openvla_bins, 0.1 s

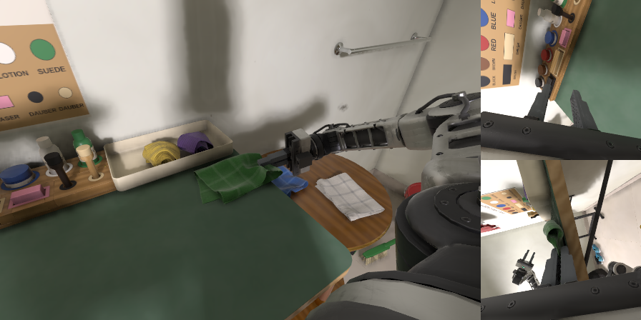R 58 11 586, -94 31 -15, 16 78 61, 3. L -364 61 193, -49 19 85, 41 91 3, 34. Base. Head -45 35. Camera 1138, 0 -82 -57

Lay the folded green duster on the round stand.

128 124 125 131 130 125 9 128 128 128 128 128 128 78 128 128 128 128 128
